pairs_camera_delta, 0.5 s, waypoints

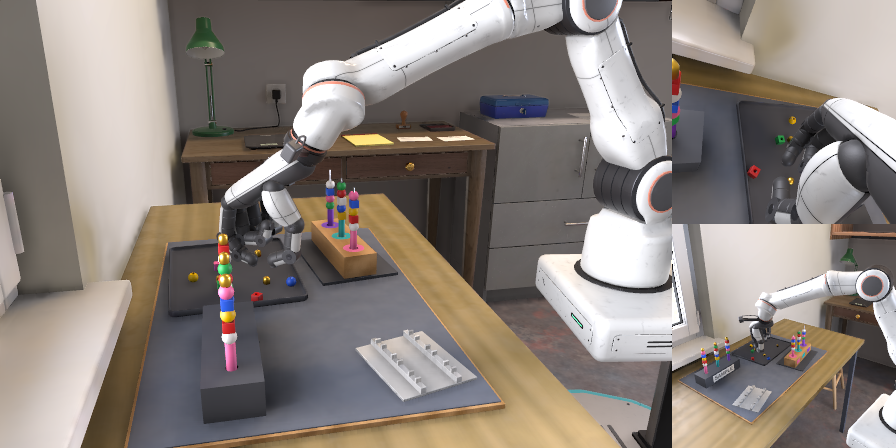R -113 67 910, 8 95 30, -92 -5 40, 7, tips 24 47 155, 25 87 157, 9 62 105, -14 57 94, -30 55 84. Base. Camera 427, 0 -94 -33

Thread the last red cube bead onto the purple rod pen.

position x=-10 y=+30 z=-13 rotation rx=+0.1 ry=+3.8 rz=+1.3 grip=-1 thumb thumb_x=+0 thumb_y=-1 thumb_z=+0 index index_x=+0 index_y=+0 index_z=+0 middle middle_x=+0 middle_y=+0 middle_z=+0 ring ring_x=+0 ring_y=+0 ring_z=+0 little little_x=+0 little_y=+0 little_z=+0 | base forward=+0 left=+0 turn_left=+0.0
